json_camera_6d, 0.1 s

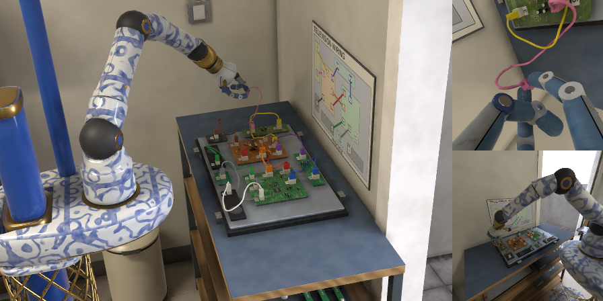R 67 -205 2181, 66 50 57, -69 8 72, 17, tips 0 28 102, 11 3 148, -10 1 147. Base. Camera 1053, -6 -87 -49
{"arm": {"position": [0.067, -0.205, 2.181], "rotation": [-0.310, 0.865, -0.396, -0.687, 0.084, 0.721], "gripper": 0.017, "thumb": [0.000, 0.028, 0.102], "index": [0.011, 0.003, 0.148], "middle": [-0.010, 0.001, 0.147]}, "base": [0.000, 0.000, 0.000]}

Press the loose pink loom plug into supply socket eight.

{"arm": {"position": [0.079, -0.193, 2.161], "rotation": [-0.141, 0.798, -0.586, -0.720, 0.323, 0.614], "gripper": 0.002, "thumb": [0.000, 0.028, 0.102], "index": [0.000, 0.001, 0.143], "middle": [0.001, 0.000, 0.142]}, "base": [0.000, 0.000, 0.000]}
